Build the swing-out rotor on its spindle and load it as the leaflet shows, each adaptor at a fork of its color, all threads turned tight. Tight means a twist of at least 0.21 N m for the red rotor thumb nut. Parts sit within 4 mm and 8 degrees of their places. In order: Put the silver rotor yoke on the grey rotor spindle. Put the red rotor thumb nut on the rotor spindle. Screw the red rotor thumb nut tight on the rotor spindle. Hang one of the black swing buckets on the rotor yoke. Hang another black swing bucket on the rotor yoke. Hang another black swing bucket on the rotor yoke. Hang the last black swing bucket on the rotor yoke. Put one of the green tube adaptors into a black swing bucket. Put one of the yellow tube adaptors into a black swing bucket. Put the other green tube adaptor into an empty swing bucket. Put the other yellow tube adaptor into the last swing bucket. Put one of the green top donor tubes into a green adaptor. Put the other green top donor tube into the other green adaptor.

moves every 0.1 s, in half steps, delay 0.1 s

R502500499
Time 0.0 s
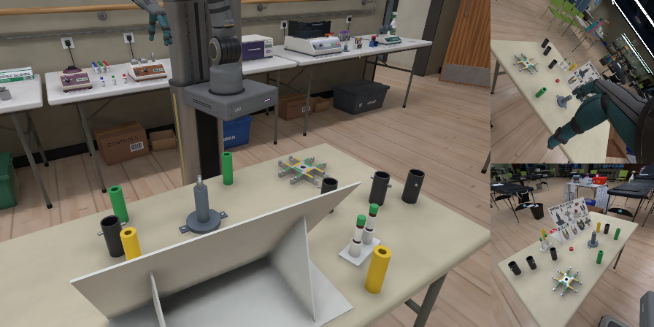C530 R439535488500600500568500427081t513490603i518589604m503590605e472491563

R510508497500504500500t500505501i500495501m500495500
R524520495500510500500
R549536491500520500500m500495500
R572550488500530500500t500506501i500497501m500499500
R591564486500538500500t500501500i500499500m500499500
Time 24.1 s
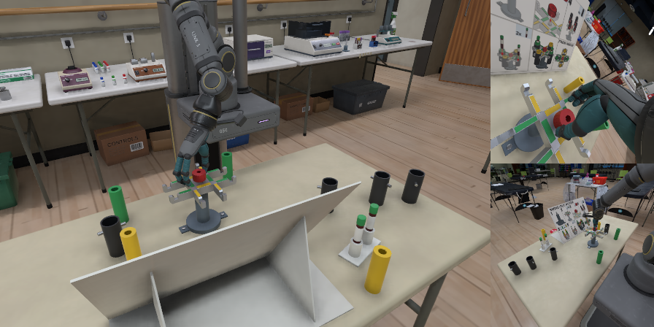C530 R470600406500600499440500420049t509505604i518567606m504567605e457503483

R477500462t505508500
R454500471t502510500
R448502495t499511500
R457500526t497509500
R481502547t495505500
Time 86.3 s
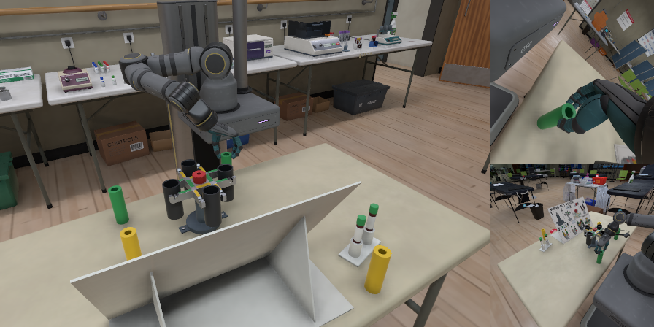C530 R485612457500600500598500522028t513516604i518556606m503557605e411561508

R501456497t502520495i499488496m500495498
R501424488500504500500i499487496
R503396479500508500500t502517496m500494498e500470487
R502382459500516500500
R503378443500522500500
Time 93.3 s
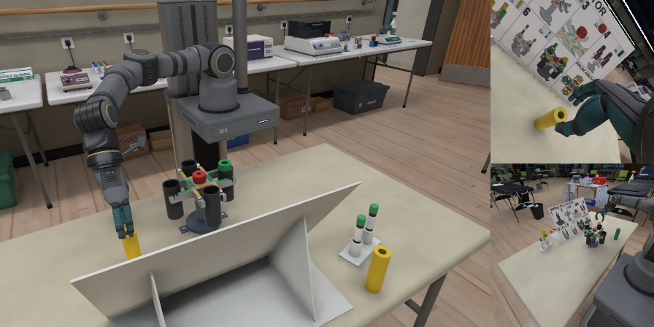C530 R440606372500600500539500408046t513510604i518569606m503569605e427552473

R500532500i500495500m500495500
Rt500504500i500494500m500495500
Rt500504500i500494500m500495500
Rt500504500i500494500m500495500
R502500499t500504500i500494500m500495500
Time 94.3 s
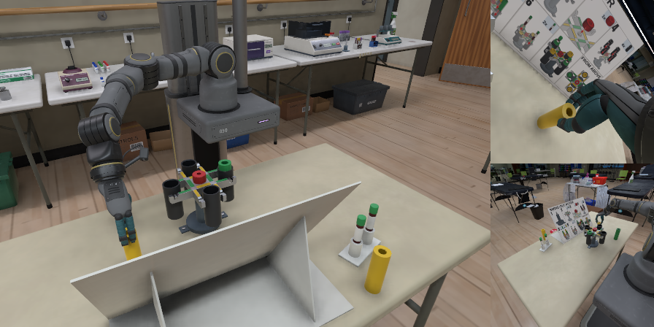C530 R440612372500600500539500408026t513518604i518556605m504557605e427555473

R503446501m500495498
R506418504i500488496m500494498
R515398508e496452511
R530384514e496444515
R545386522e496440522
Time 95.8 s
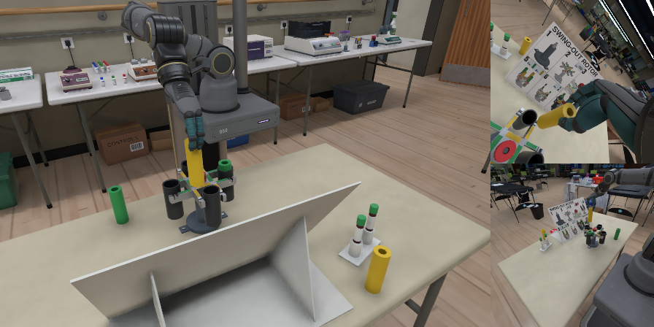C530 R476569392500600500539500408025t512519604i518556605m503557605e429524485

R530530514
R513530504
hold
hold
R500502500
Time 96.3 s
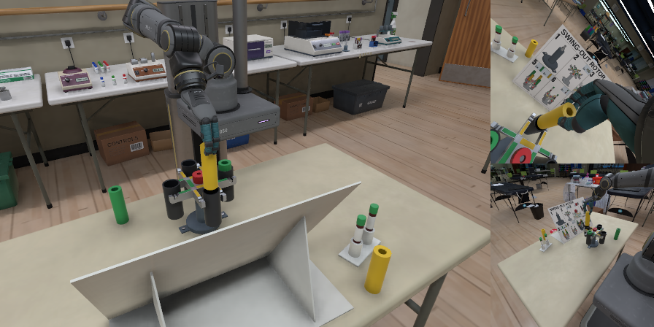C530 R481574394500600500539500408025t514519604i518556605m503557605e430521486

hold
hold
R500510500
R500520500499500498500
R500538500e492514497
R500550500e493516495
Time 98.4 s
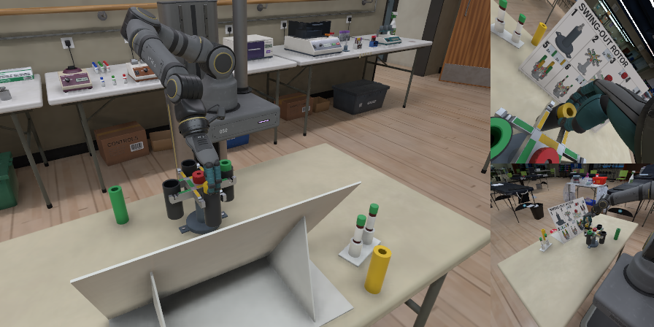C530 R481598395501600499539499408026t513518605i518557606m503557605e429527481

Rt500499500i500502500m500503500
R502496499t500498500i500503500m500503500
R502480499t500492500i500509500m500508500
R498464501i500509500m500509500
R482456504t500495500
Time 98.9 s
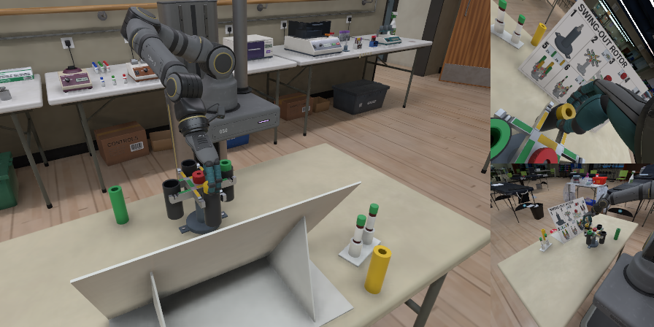C530 R481597395501600500539499408039t513513605i518564606m503564605e429527482

R464460509
R435478517t499500500e468508543
R410496525e456520556
R390510531e450532565
R378514534501500502500e452536569
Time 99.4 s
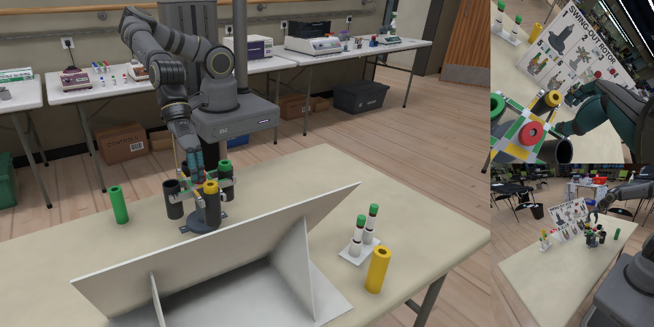C530 R472591397501600499539499408046t513510605i518568606m503569605e424527489

R376516533e458538568
R374518534e463540565
R374518534e467546564
R374518534
R377518535
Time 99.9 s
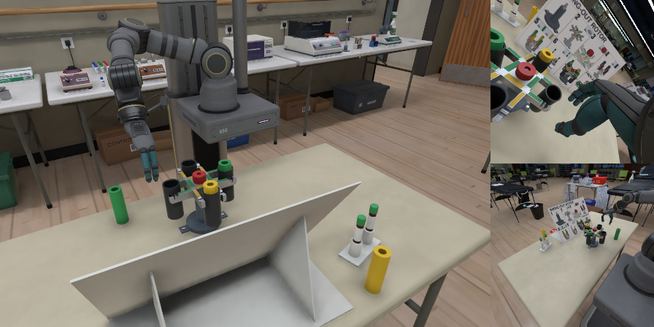C530 R443595405500600499539499408046t512510605i518568606m503569605e415535503

R380520533
R396528530
R418538523
R451544513
R474542506
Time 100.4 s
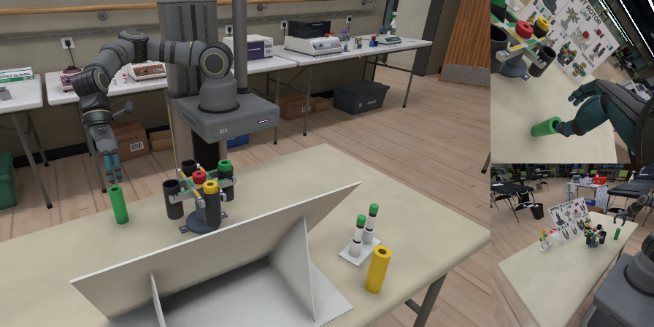C530 R421601411500600500539499408046t512510605i518568606m503569605e412544512

R491528500
hold
hold
hold
hold
R502514499e498512496
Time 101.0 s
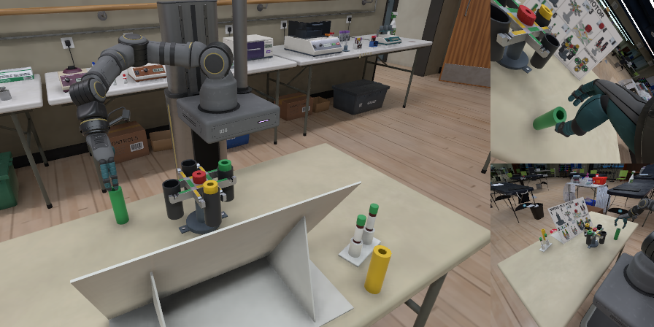C530 R418605412500600500539500408046t512510605i518568606m503569605e411547512

R504530498t500503500i500497500m500497500e497522495
R504540498t500505500i500495500m500495500
R502538499t500505500
R502526499t500505500i500494500m500495500
Rt500504500i500494500m500495500
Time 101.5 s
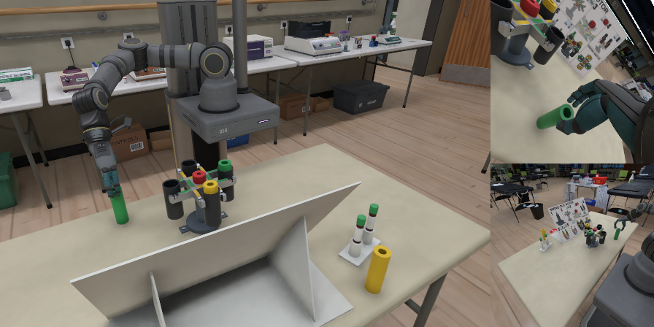C530 R419611412500600500539500408038t513514605i518564606m503565605e411550512

R502504499t500504500i500493500m500495500
Rt500504500i500493500m500495500
Rt500505500i500493500m500495500
Rt500500499i500498499m500495500
Rt500503499i500496499m501500500
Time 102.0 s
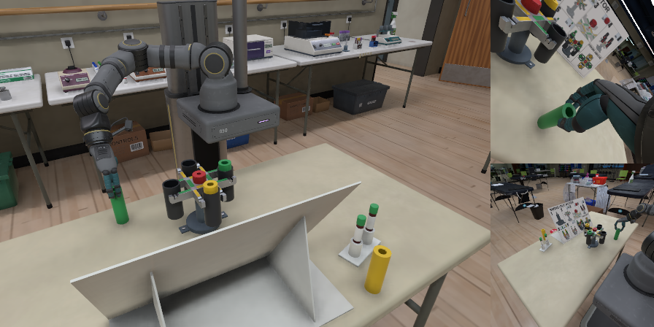C530 R419612412500600500539500408027t513517605i518556606m503557605e411551511

R502498499t501510498i499493498m501499499
R502480499t501517496i499489497m500497498
R502456499t502519495i499487496m500495498
R504424498t502518496
R509398496e506456504
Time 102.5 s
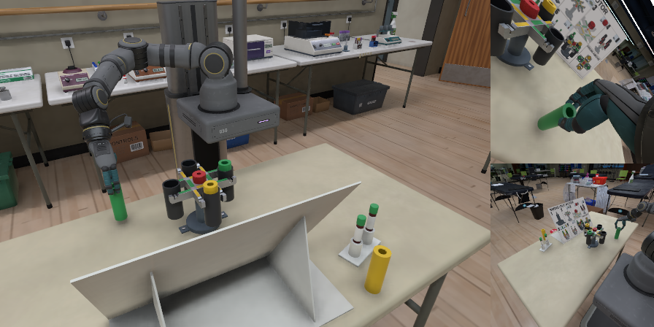C530 R419608412500600500539500408025t512519604i518555606m503557605e411550512

R523382493e509448500
R541376488e513444494
R564384481e517440485
R584396476e520442477
R602414471e523444466
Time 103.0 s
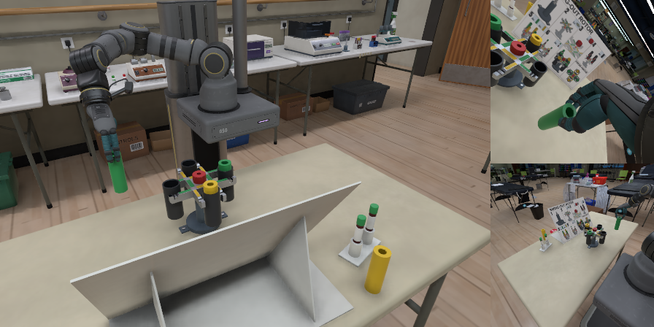C530 R426585410500600500539500408025t512519604i518555606m503557605e413539511

R614428468e526446462
R618440468e529450456
R616450469
R600470472
R579494478
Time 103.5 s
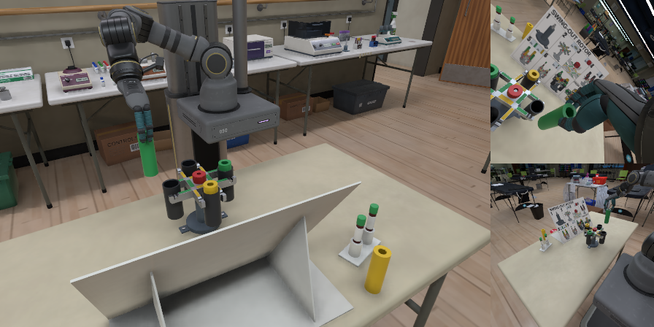C530 R447571404500600500539500408025t512519604i518555606m503557605e419527504

R549518487
R525530492
R510526497
R502516499
hold
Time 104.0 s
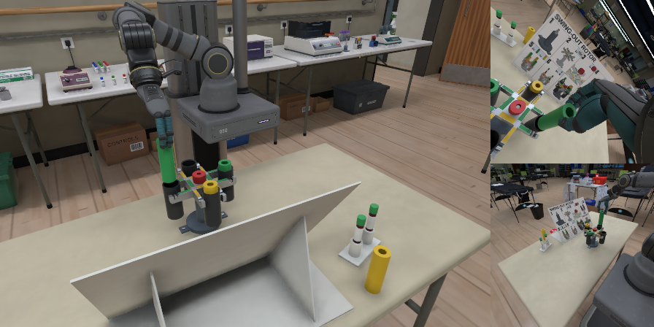C530 R457574401500600500539500408025t512519604i518555606m503557605e421524499

hold
hold
R502504499499500498500
R504508498
R503516496501500497500
R501526497
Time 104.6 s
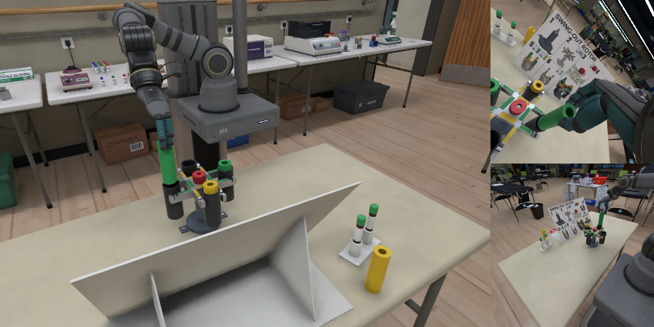C530 R457575401501600499539499408025t512519604i518555606m503557605e421525499

R502540499
R502554499e491518496
R502566499e490522494
R502570499e491522491
R502572499e494520492
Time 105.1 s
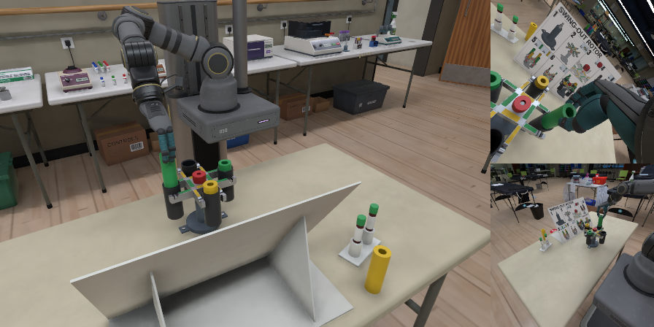C530 R458584401501600500539499408025t512519604i518555606m503557605e420528498

R503568501e496518491
R500556500
R500540500
R502522499
R502510499
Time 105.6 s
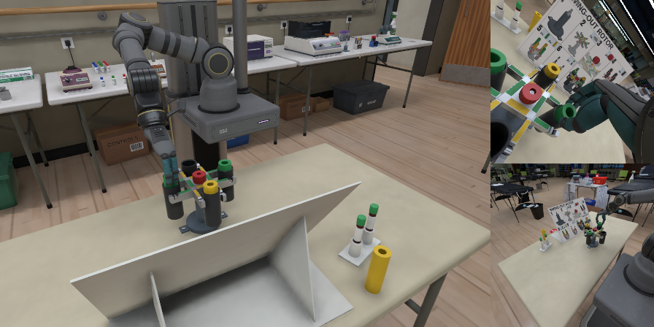C530 R457597401501600500539500408025t512519604i518555606m503557605e419532496

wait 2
Rt502513497i499490497m500496499
R500500500t501504499i500497499m500499499
Rt500499500i500501500m500501500
Rt500499500i500501500m500502500
Rt500499500i500502500m500502500
R502496499t500498500i500502500m500503500
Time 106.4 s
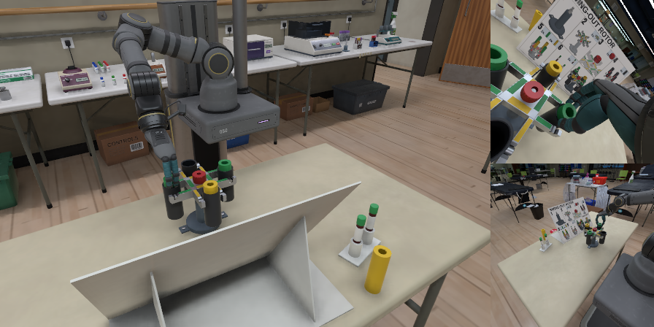C530 R458598401501600500539499408029t512517604i518557606m503558605e419532496

R502480499t500495500i500507500m500505500
R505464497t500492500i500512499m500509500
R520454495t500495500i500509499
R539456489500502500500
R570470483500504500500e529468468
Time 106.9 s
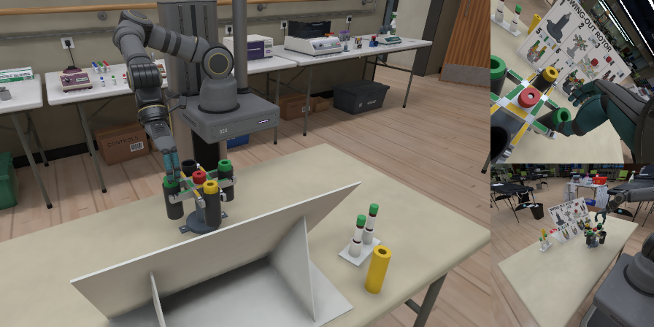C530 R458594401501600500539499408044t512510604i518568605m503567605e420530496

R597488476500506500500e542464450
R618500472500506500500e555464436
R627504472500508500500e566464431
R631504470500508500500e574470429
R631504470498508501500e577478430
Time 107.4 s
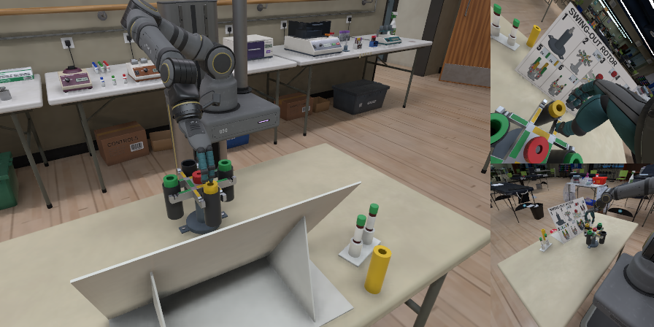C530 R480591396501600500535500406046t512510604i518569605m503568605e429523486

R631504470498506501500
R631504470498506501500
R631504470500506500500
R631504470500508500500
R631504470500508500500e590522439
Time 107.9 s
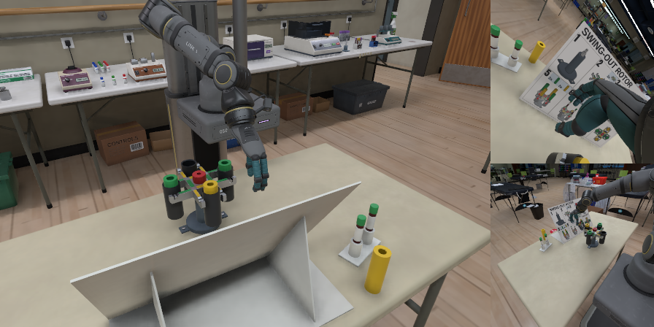C530 R508592390501600500530500405046t512510604i518569605m503569605e446520471

R631504470498508501500e592530443
R629504471498506501500
R627504472498506501500
R621504473500506500500
R611504476500506500500
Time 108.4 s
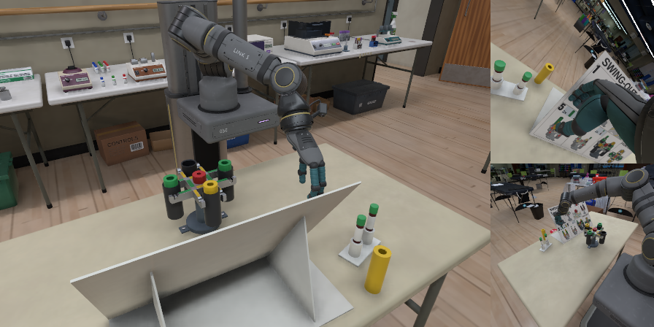C530 R532592384500600500525500403046t512510604i518569605m503569605e466526459

R587504481
R563504486498504501500
R534502492
hold
hold
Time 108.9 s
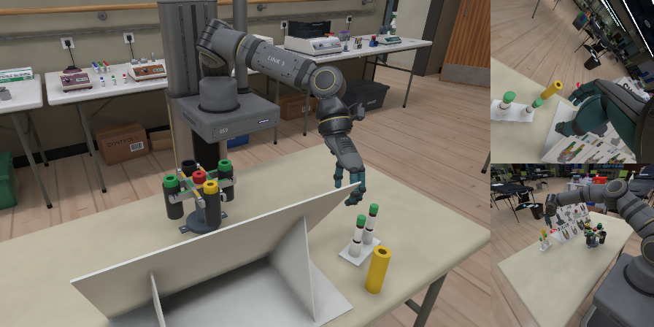C530 R550593380500600500522501402046t512510604i518569605m503569605e483533456

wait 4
R496498500
hold
hold
hold
R500500500 B501500500
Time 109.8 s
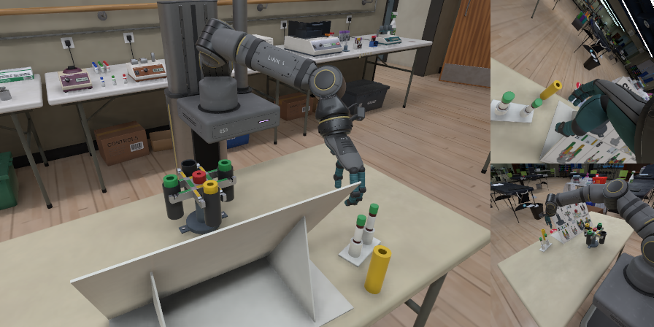C530 R550593380500600500522500402046t512510604i518569605m503569605e483533456

B509500500
B524500500
B540500500
B550500501
B550501501
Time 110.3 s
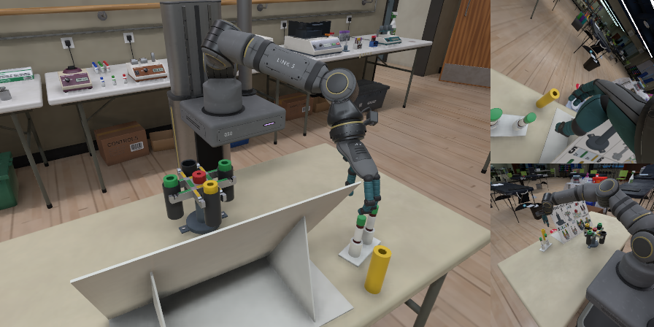C530 R556593371500600500522500402046t512510604i518569605m503569605e488533448

B543501500
B528500500
B512500500
hold
hold
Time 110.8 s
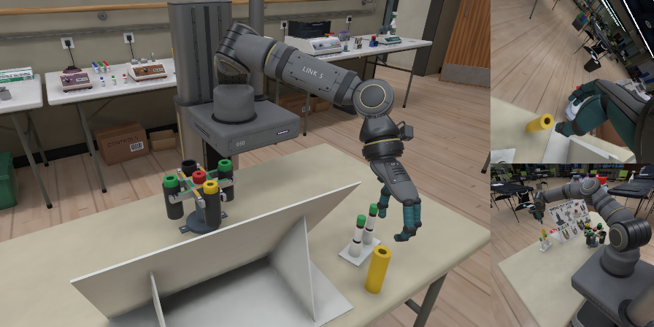C530 R564594357500600500522501402046t512510604i518569605m503569605e497533433

hold
hold
hold
R501512502
R501528502
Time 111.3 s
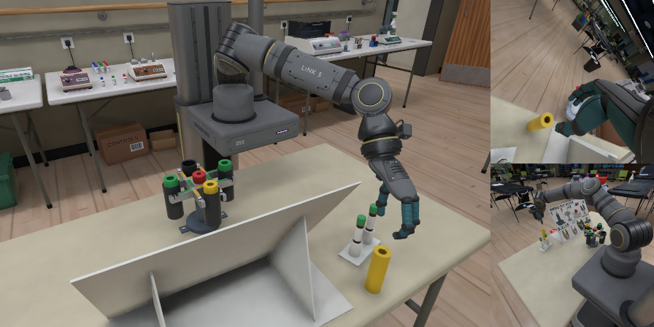C530 R564593358500600500522500402046t512510604i518569605m503569605e497533433

R502546504
R501556502
R499552503
R498542501
R498524501
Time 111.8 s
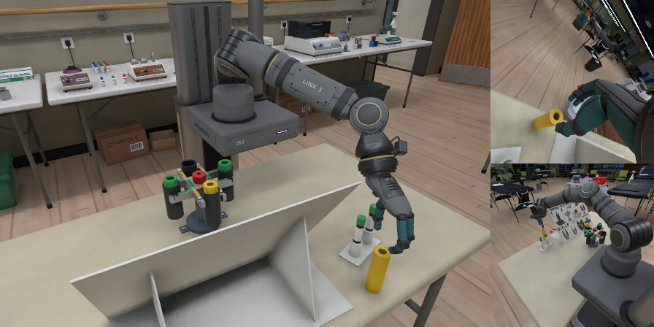C530 R564603358500600500522500402046t512510604i518569605m503569605e498536432

R500510500
hold
hold
hold
R500514500499498498500
R500530500t500504500i500497500m500498500
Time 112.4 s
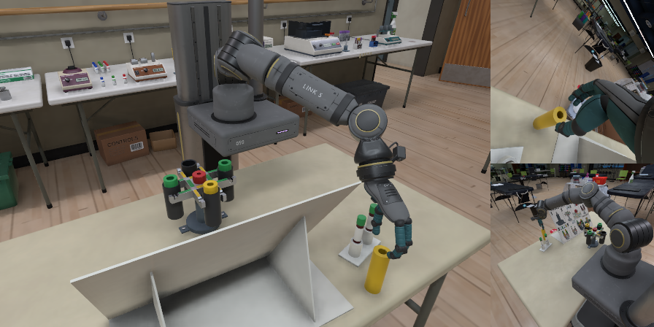C530 R564605358500600500522500402046t512510604i518569605m503569605e498537432

R499540498t500506500i500495500m500495500
R500538500i500495500
R500526500t500505500i500495500m500496500
Rt500504500i500496500m500496500
Rt500504500i500496500m500496500
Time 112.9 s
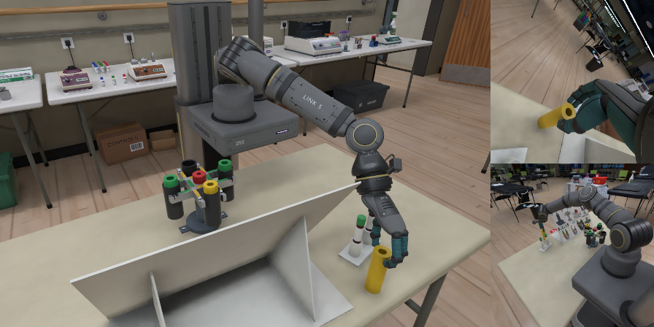C530 R565612358500600500523500403035t512516604i518563605m503564605e499540431

Rt500504500i500496500m500496500
Rt500504500i500496500m500496500
Rt500499500i500496500m500496500
Rt500504499i500499500m501500500
R497496499t501511497i499496499m500499499
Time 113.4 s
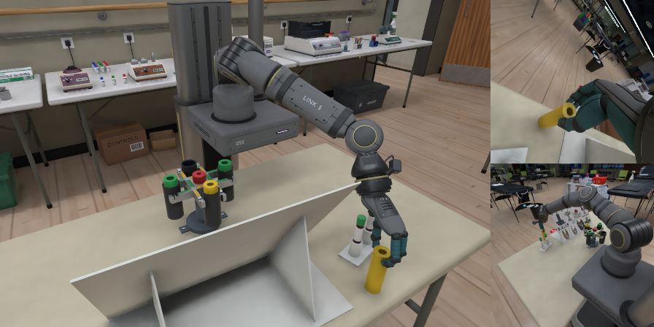C530 R565612358500600500523500403028t512518605i518558605m503558605e499540431

R498478501t502518496i499493498m500497499e491496500
R498454501i499491498m500495499
R494418505500504500500t501515496i500490497m500494498
R487392511500508500500i500489497m500493498
R474376524500516500500
